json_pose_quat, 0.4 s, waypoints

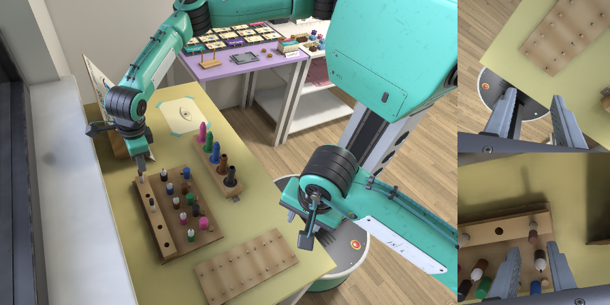R 706 -211 114, -1 0 -100, -8 -100 0, 30. L 478 190 201, -17 -8 -98, 43 -90 0, 40. Base. Camera 812 344 733, -41 -55 -72, -85 53 8
{"right": {"position": [0.706, -0.211, 0.114], "rotation": [0.001, -0.999, 0.039, 0.003], "gripper": 0.030}, "left": {"position": [0.478, 0.190, 0.201], "rotation": [0.019, 0.971, 0.221, -0.090], "gripper": 0.040}, "base": [0.000, 0.000, 0.000]}

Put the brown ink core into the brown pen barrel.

{"right": {"position": [0.709, -0.211, 0.108], "rotation": [0.001, -0.999, 0.038, 0.000]}, "left": {"position": [0.478, 0.189, 0.201]}}
